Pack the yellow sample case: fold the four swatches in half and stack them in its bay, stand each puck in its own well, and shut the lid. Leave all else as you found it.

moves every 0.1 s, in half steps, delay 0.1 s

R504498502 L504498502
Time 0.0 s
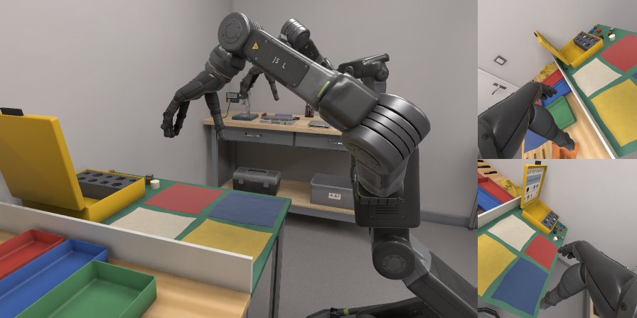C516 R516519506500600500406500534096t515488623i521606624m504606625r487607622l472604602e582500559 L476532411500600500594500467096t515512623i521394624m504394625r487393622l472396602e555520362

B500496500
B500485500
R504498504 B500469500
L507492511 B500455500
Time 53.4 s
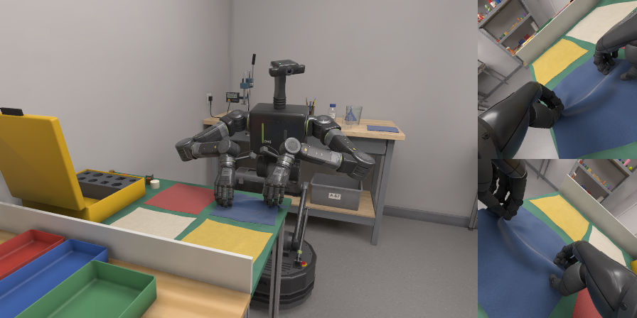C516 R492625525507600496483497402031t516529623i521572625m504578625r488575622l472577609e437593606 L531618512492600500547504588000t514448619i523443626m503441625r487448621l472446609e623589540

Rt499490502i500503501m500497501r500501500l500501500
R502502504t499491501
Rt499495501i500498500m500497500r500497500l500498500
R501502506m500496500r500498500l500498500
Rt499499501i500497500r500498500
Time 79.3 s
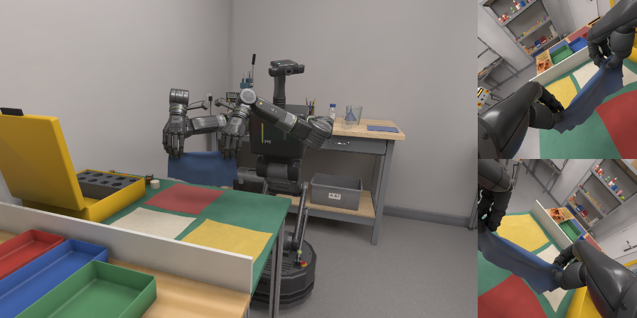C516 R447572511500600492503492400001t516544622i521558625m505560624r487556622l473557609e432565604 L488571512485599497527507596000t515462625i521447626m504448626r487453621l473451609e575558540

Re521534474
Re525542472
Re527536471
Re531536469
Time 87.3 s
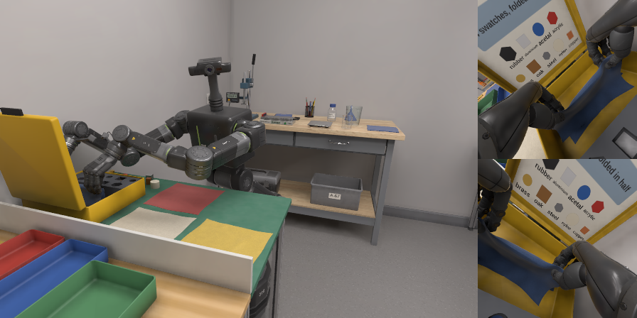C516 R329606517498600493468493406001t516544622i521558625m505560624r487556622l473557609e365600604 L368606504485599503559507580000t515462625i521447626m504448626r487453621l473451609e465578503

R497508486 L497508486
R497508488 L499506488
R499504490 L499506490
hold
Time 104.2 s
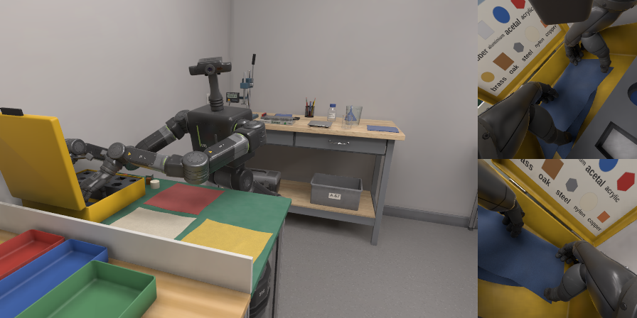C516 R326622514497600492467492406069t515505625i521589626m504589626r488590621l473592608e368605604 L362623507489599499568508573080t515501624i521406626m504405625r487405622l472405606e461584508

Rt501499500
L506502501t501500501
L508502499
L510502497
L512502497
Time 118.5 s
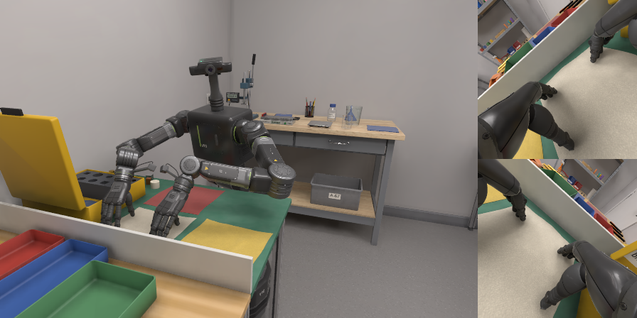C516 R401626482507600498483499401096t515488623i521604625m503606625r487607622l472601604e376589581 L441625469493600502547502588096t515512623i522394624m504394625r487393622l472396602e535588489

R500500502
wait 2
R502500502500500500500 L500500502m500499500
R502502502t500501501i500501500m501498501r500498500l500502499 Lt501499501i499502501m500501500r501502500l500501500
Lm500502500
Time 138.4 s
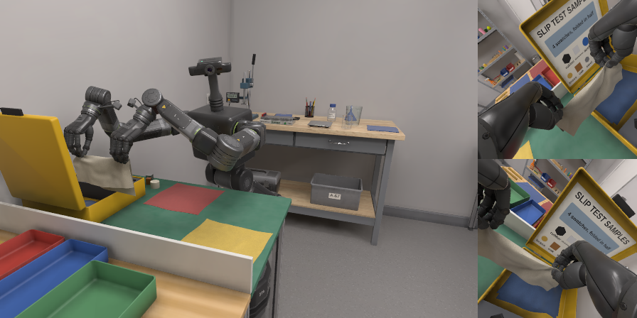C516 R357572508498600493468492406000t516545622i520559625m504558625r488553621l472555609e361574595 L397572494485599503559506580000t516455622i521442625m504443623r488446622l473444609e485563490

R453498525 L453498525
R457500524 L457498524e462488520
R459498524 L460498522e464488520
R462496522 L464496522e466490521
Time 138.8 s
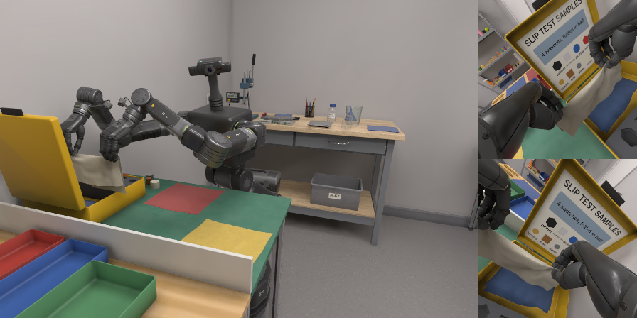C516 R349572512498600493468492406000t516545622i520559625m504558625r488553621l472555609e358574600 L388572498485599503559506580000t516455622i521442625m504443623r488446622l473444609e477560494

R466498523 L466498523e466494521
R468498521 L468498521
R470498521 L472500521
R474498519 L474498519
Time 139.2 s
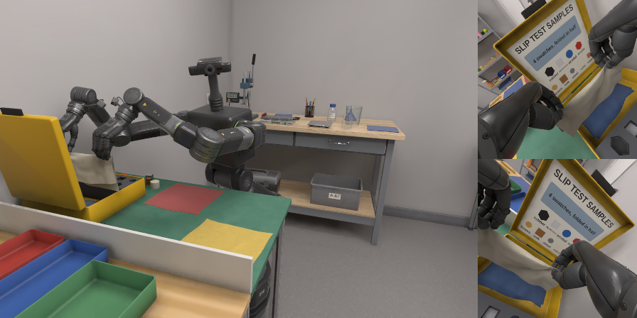C516 R341572516498600492468492406000t516545622i520559625m504558625r488553621l472555609e357574603 L381572502485599503559506580000t516455622i521442625m504443623r488446622l473444609e470559498

R478498520 L478498518
R480498518 L480496518
R482498516 L482498516
R484498514 L484498516
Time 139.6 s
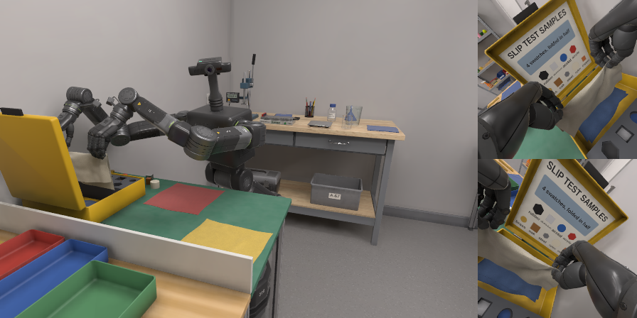C516 R335572521498600492468492406000t516545622i520559625m504558625r488553621l472555609e355575606 L375572507485599503559506580000t516455622i521442625m504443623r488446622l473444609e466558501

R488498515 L488498515
R490500515 L490498515
R492506515 L495506514
R494514516 L496516516
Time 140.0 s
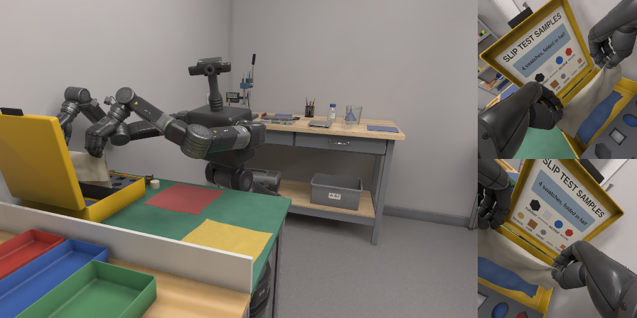C516 R333573523498600492468492406000t516545622i520559625m504558625r488553621l472555609e355575609 L372572509485599503559506580000t516455622i521442625m504443623r488446622l473444609e463558504

R499524514 L498526516
R501530514 L498530516
R501530514 L501530514
R503526514 L503528514
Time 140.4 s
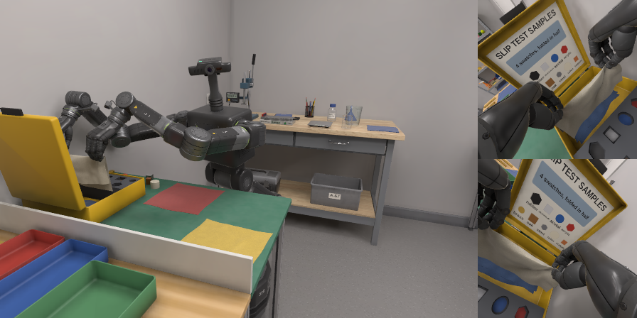C516 R332578526498600492468492406000t516545622i520559625m504558625r488553621l472555609e354580613 L371578512485599503559507580000t516455622i521442625m504443623r488446622l473444609e462562504

R503514508 L503516508
L504504502
hold
hold
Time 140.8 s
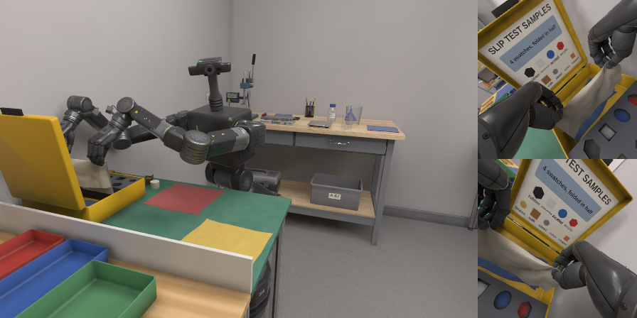C516 R332581528498600492468492406000t516545622i520559625m504558625r488553621l472555609e354582615 L371581514485599503559507580000t516455622i521442625m504443623r488446622l473444609e462564504

hold
hold
hold
R504496500 L504498498
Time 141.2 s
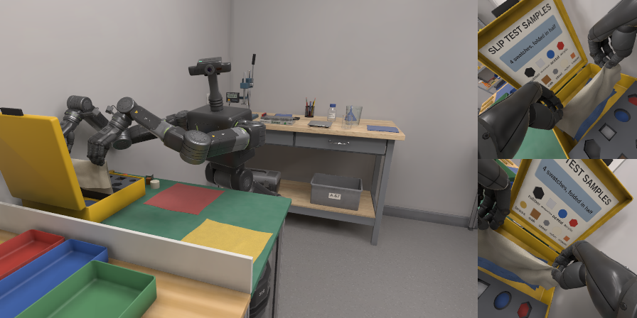C516 R332581528498600493468492406000t516545622i520559625m504558625r488553621l472555609e354581615 L371581514485599503559506580000t516455622i521442625m504443623r488446622l473444609e462564504

L506498499
hold
R504498498
hold
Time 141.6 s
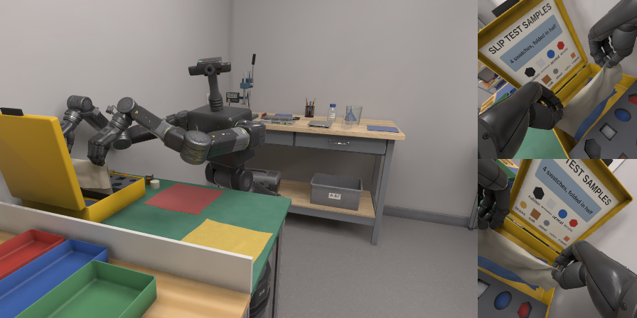C516 R332581527498600492468492406000t516545622i520559625m504558625r488553621l472555609e354581614 L372581513485599503559507580000t516455622i521442625m504443623r488446622l473444609e463564504

hold
hold
hold
hold
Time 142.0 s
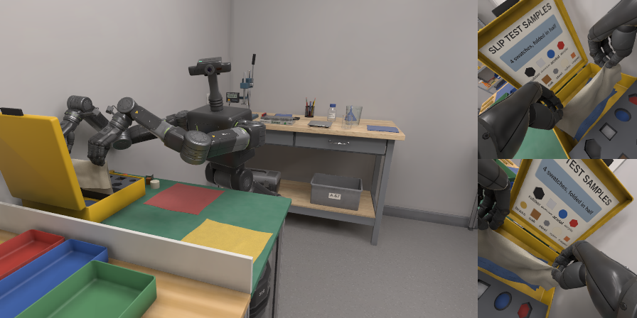C516 R332581527498600492468492406000t516545622i520559625m504558625r488553621l472555609e354582614 L372581513485599503559506580000t516455622i521442625m504443623r488446622l473444609e463564504

hold
hold
hold
hold
Re510514483
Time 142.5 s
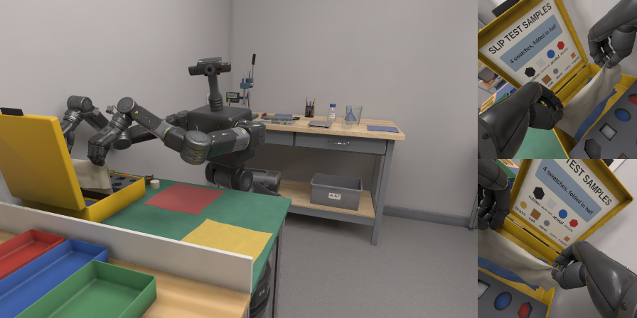C516 R332581527498600492468492406000t516545622i520559625m504558625r488553621l472555609e354582614 L372581513485599503559506580000t516455622i521442625m504443623r488446622l473444609e463564504

Re517526470
Re520532462
Re520526466 Le500496498
hold
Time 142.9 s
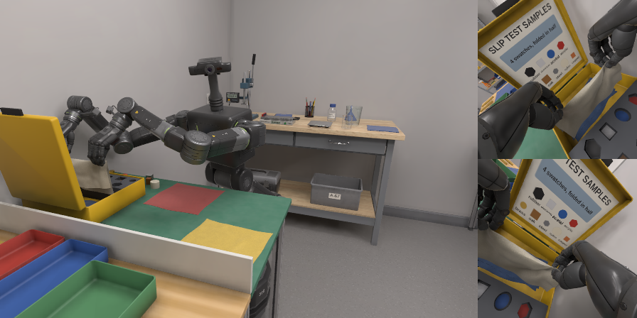C516 R332582527498600492468492406000t516545622i520559625m504558625r488553621l472555609e358587608 L371581513485599503559506580000t516455622i521442625m504443623r488446622l473444609e463563504

hold
hold
hold
hold
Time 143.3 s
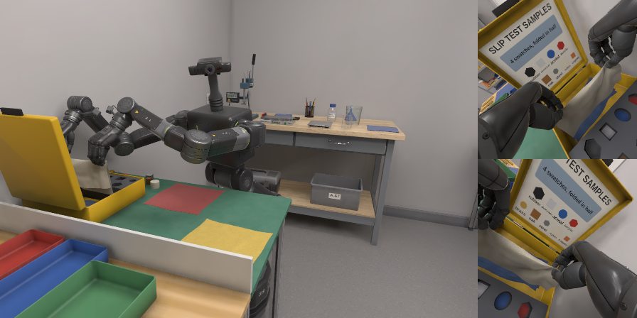C516 R332581527498600493468492406000t516545622i520559625m504558625r488553621l472555609e358587607 L372581513485599503559507580000t516455622i521442625m504443623r488446622l473444609e463563504

hold
R504502504 L504502504
R505508509 L505508507
R505512511 L505512509
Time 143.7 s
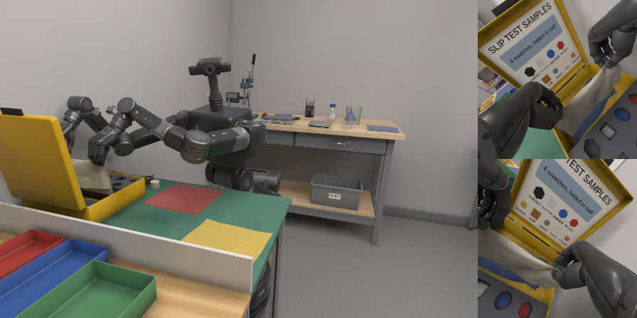C516 R332583528498600493468492406000t516545622i520559625m504558625r488553621l472555609e358589608 L372582514485599503559506580000t516455622i521442625m504443623r488446622l473444609e463564504

R505512509 L505512507
R505514507 L505514507
R506516505 L505516507
R504514504 L506518505
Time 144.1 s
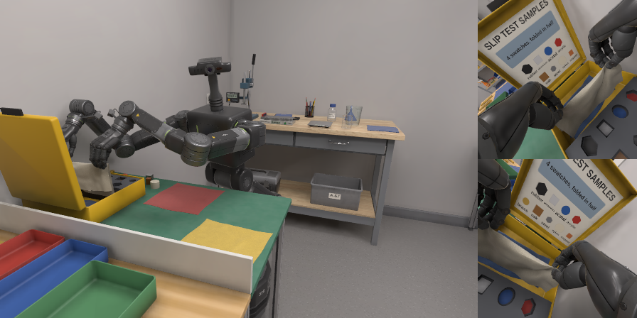C516 R333586529498600492468492406000t516545622i520559625m504558625r488553621l472555609e358591610 L372585515485599503559507580000t516455622i521442625m504443623r488446622l473444609e463566503

R504516502 L504518502
R502518500 L502518500
R500520496 L502518496
R501520494 L501520494
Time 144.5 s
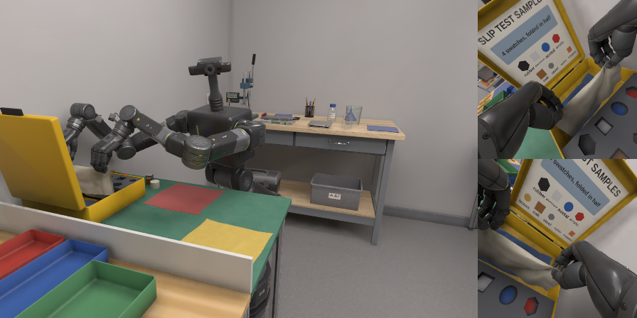C516 R332590529498600492468492406000t516545622i520559625m504558625r488553621l472555609e359594612 L372590515485599503559507580000t516455622i521442625m504443623r488446622l473444609e464568503

R501522490 L501522492
R499520490 L499522490
R499520488 L499520488
R499520488 L499518486498500502500
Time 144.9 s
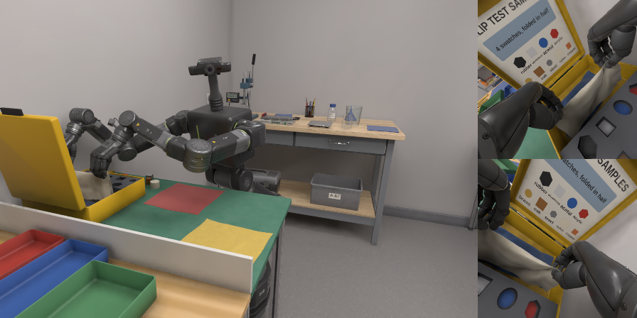C516 R332595527498600493468492406000t516545622i520559625m504558625r488553621l472555609e360596612 L371595513485599503559506580000t516455622i521442625m504443623r488446622l473444609e464571503

R497518486498500502500 L499518486
R497518486 L498520484498500502500
R498518484498500502500 L496520483498500502500
R496518483496500502500 L496518483498500502500
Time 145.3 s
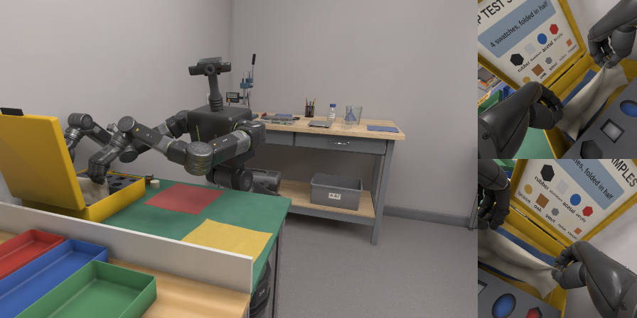C516 R331599524497600492468491406000t516545622i520559625m504558625r488553621l472555609e361598611 L370599510484599501559508580000t516455622i521442625m504443623r488446622l473444609e465574502

R496518481 L498518484498500502500e504504496
R496518481496502502500 L498518482498500504500
R496516481 L498516480498498504500
R496516483496500502500 L496518481498498504500
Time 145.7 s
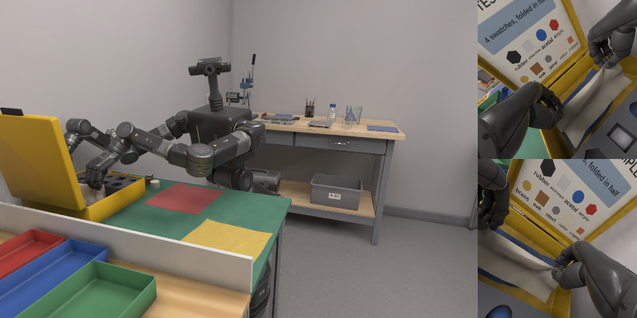C516 R329604520497599489467488406000t516545622i520559625m504558625r488553621l472555609e362599609 L369604506482598500559511580000t516455622i521442625m504443623r488446622l473444609e467575501

R496516483 L496518481496500502500
R498518484496500502500 L498518484496500502500
R498518482 L498516484
R498518484498500502500 L498518484498500504500
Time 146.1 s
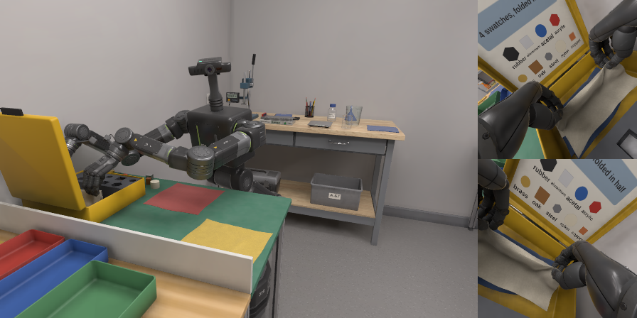C516 R328608516496599487468486406000t516545622i520559625m504558625r488553621l472555609e363601608 L368608502481598498558513580000t516455622i521442625m504443623r488446622l473444609e467577501

R498516484498500502500 L498518484
R498516484496500502500 L498516484498500502500
R498516484 L498514484498498502500
R497514486498500502500 L497516486
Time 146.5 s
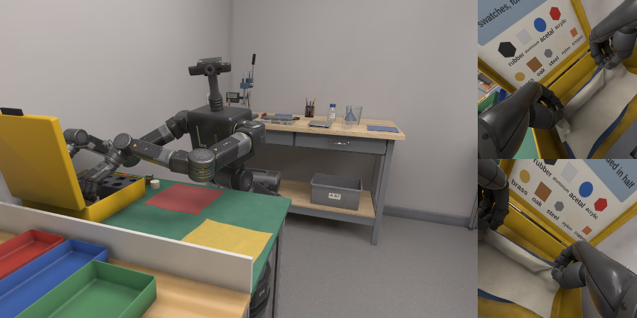C516 R327612512496599485468484407000t516545622i520559625m504558625r488553621l472555609e365602606 L366612499480598496558515580000t516455622i521442625m504443623r488446622l473444609e468580501

R497514486498500502500 L497516486498500502500
R497514488498500502500 L497514486498500502500
R497514488498500502500 L497512486498500502500
R497512488498500502500 L497512488498500502500
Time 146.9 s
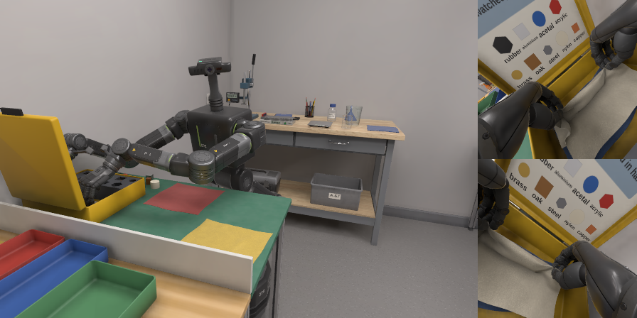C516 R326615510495598483468483407000t516545622i520559625m504558625r488553621l472555609e366603605 L366615496479598495558516580000t516455622i521442625m504443623r488446622l473444609e468581502

R497510488 L499512490498500502500
R499510488498500502500 L499512490
R499508490 L499510488498500502500
R499508490498502502500 L499508490
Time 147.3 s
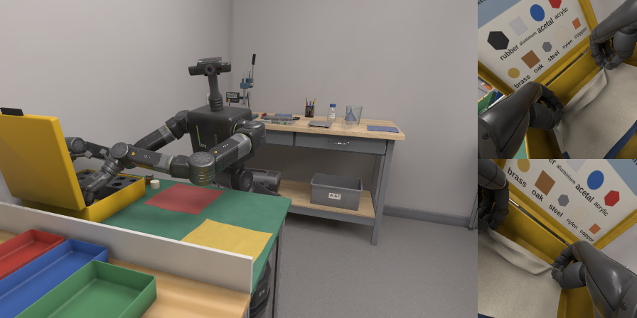C516 R325618507494598482468481407000t516545622i520559625m504558625r488553621l472555609e367603604 L365618493478597494558518580000t516455622i521442625m504443623r488446622l473444609e468583502

R499506492 L501506492
R501504494498500500500 L501502494500498502500
R502500498 L502500498
hold
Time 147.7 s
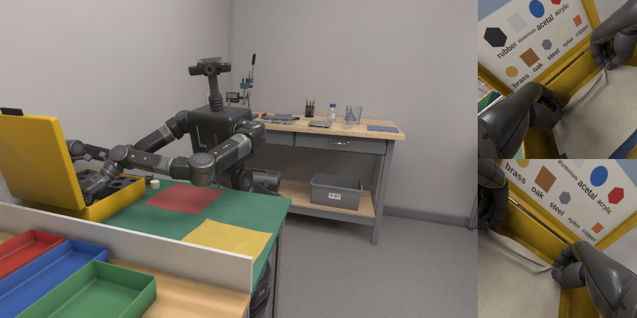C516 R325619506494598481468480407000t516545622i520559625m504558625r488553621l472555609e367603603 L364619492478597493557519580000t516455622i521442625m504443623r488446622l473444609e468584502

hold
hold
R504492504 L504492504
R505488511502500500500 L505488509
R507482513 L507482513502502498500
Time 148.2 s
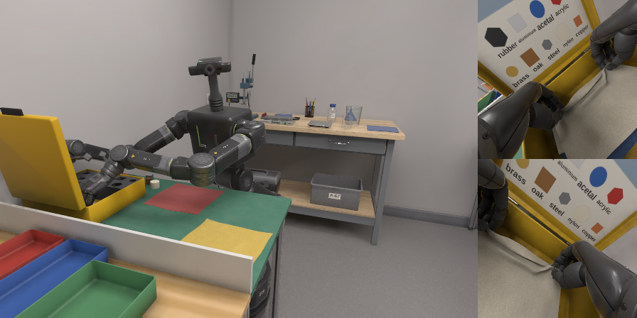C516 R325618507494598482468481407000t516545622i520559625m504558625r488553621l472555609e367603603 L364618493478597493557519580000t516455622i521442625m504443623r488446622l473444609e468583502

R507482513502500500500 L509482513e498486498
R507480515502500498500 L507480513502500498500
R507480515502500498500 L507480515502500498500
R507478515504500498500 L507478515
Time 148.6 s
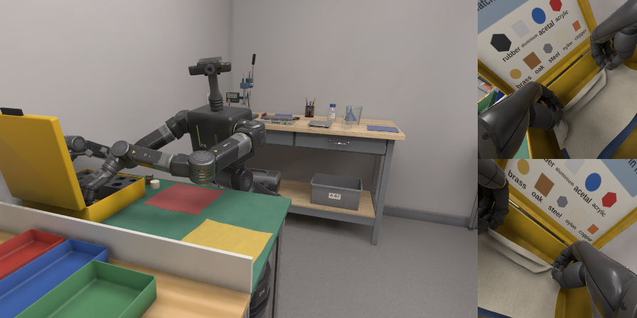C516 R326615510495598483468482407000t516545622i520559625m504558625r488553621l472555609e366602605 L365615496479598495557517580000t516455622i521442625m504443623r488446622l473444609e468581502

R509476513 L509476515502500498500
R509474513504500500500 L509476513504500498500
R507474513504500500500 L507474513504502498500
R507472513504500498500 L505474513504502496500
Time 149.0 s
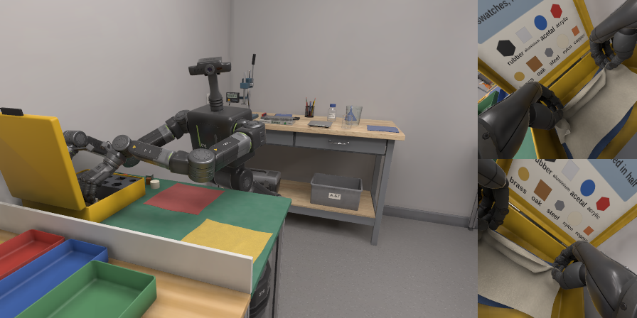C516 R327611512495599486468485407000t516545622i520559625m504558625r488553621l472555609e365601606 L366610498480598497558514580000t516455622i521442625m504443623r488446622l473444609e468579502

R505472513504500498500 L507472513
R505470511504500498500 L505470511502500498500
R505468509506500499500 L505470509504500498500
R507466509506500499500 L505468507504500496500
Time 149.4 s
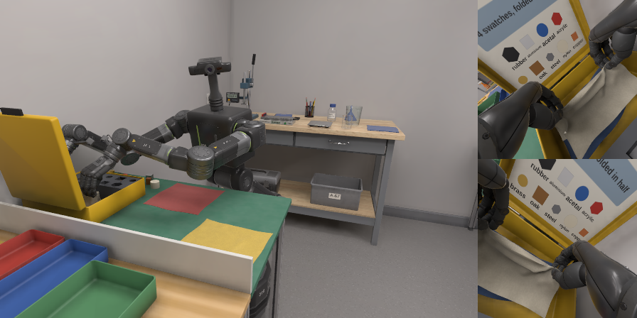C516 R327605515496599489467488406000t516545622i520559625m504558625r488553621l472555609e363598605 L367605501482598499559511580000t516455622i521442625m504443623r488446622l473444609e466576502

R505466509506500499500 L505466507504502496500
R505466507504500498500 L505466507504502496500
R504466504504500498500 L505466507504500496500
R504466502506500499500 L504466504504500496500e492474503
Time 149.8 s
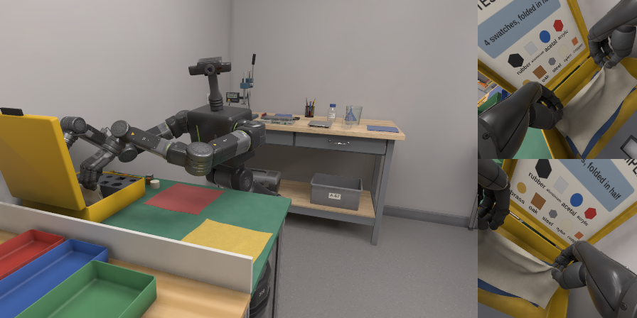C516 R328599516498600492467492406000t516545622i520559625m504558625r488553621l472555609e362593603 L368599502485599503559507580000t516455622i521442625m504443623r488446622l473444609e465573502

R502464500506500499500 L502464500504500496500
R502462496506500499500 L500464496504502496500
R501464494504500498500 L501464492504502496500
R499464490504500498500 L499464490504500498500
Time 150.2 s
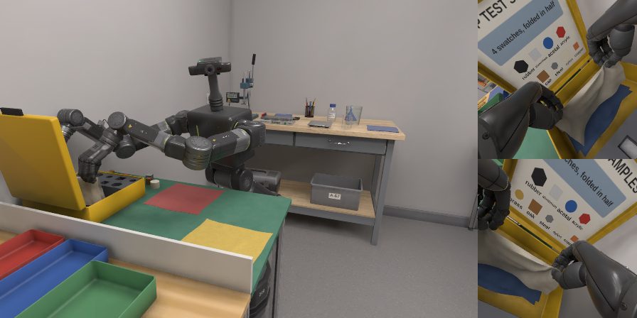C516 R328592516499600497467496406000t516545622i520559625m504558625r488553621l472555609e361587599 L367592502488599506560503580000t516455622i521442625m504443623r488446622l473444609e464567503

R499466488504500498500 L499466488504500498500
R497470486504500500500 L497472486
R497478486 L498478484
R498486484 L498484484500500500500
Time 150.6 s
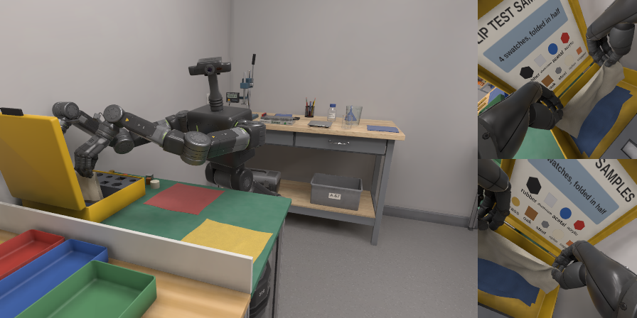C516 R327587513500600499467499406000t516545622i520559625m504558625r488553621l472555609e362580595 L366586499489599508560500580000t516455622i521442625m504443623r488446622l473444609e462564504

R498490484500500500500 L498490484
R496492481 L496494481
R496492479 L496494479
R496494479 L496494478
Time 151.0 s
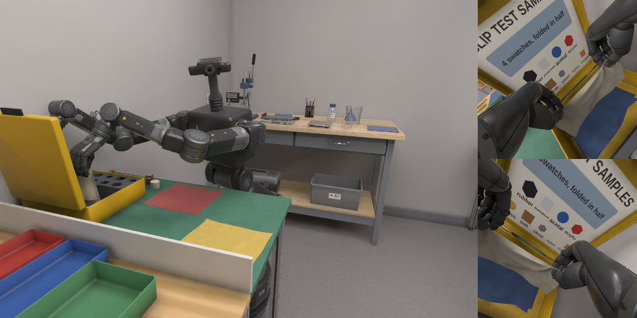C516 R325585509500600499467499406000t516545622i520559625m504558625r488553621l472555609e364576591 L365585495489599508560500580000t516455622i521442625m504443623r488446622l473444609e461562505

R496494478 L496494478
R494496477 L496496479
R494494479 L496496479
R496496481 L496496479e495488506
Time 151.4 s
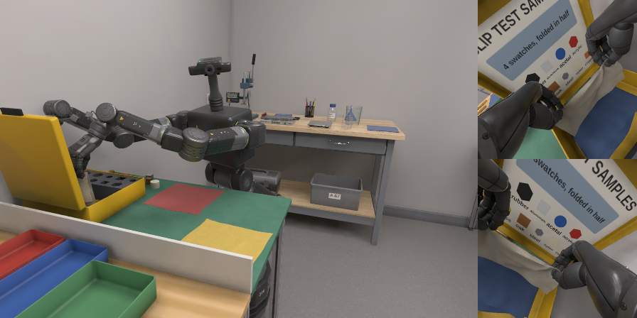C516 R324585504500600499467499405000t516545622i520559625m504558625r488553621l472555609e366571587 L363585490489599508560500580000t516455622i521442625m504443623r488446622l473444609e460561506

R498496484 L498496482e498484504
R499498490 L499498488
R502496496
hold
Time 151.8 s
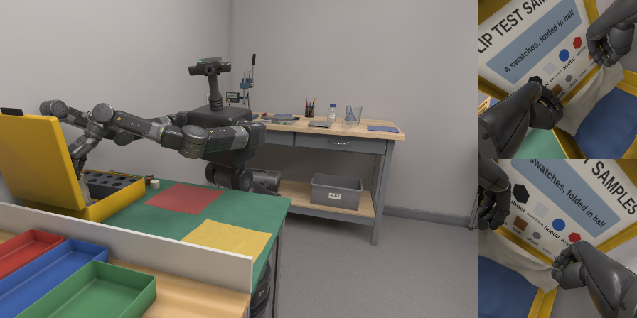C516 R323585502500600499467499405000t516545622i520559625m504558625r488553621l472555609e367568585 L363585488489599508560500580000t516455622i521442625m504443623r488446622l473444609e460559507

L504496502
hold
hold
L504498500
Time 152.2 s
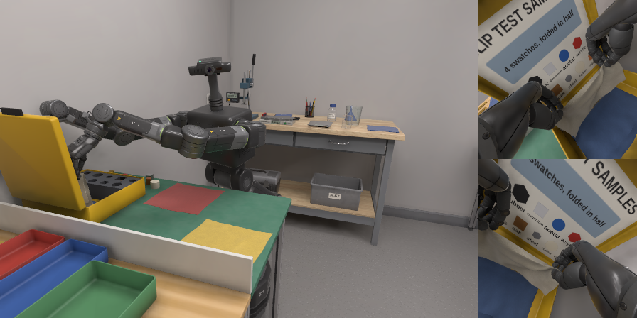C516 R323585502500600499467499405000t516545622i520559625m504558625r488553621l472555609e367568585 L363585488489599508560500580000t516455622i521442625m504443623r488446622l473444609e460559507

hold
hold
hold
hold
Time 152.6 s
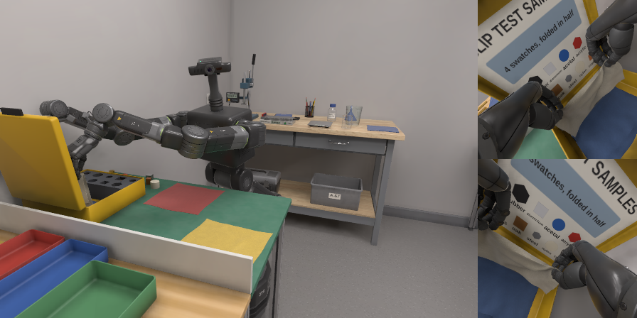C516 R323585502500600499467499405000t516545622i520559625m504558625r488553621l472555609e367568585 L363585488489599508560500580000t516455622i521442625m504443623r488446622l473444609e460559506

hold
hold
hold
R502498498498500502500 L502500496498500502500
